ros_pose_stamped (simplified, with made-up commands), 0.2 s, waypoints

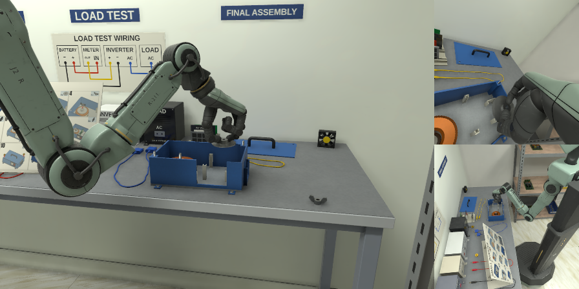R 555 206 115, 1 0 -100, 98 18 1, 7, tips 23 37 128, 25 72 131, 8 54 75, -13 52 67. Base. Camera 320 -611 381, 24 92 -30, 97 -25 0
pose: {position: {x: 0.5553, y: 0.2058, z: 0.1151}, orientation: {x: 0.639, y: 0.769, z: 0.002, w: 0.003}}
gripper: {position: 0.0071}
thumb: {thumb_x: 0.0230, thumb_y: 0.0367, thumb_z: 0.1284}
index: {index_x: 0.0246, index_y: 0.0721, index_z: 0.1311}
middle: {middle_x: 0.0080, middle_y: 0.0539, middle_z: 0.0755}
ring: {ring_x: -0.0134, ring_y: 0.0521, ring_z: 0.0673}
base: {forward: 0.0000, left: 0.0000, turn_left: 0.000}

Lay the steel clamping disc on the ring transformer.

pose: {position: {x: 0.4716, y: 0.2590, z: 0.1051}, orientation: {x: 0.637, y: 0.771, z: -0.001, w: -0.001}}
gripper: {position: 0.0000}
thumb: {thumb_x: 0.0234, thumb_y: 0.0436, thumb_z: 0.1255}
index: {index_x: 0.0259, index_y: 0.0635, index_z: 0.1269}
middle: {middle_x: 0.0080, middle_y: 0.0536, middle_z: 0.0762}
ring: {ring_x: -0.0134, ring_y: 0.0522, ring_z: 0.0674}
base: {forward: 0.0004, left: 0.0000, turn_left: 0.000}
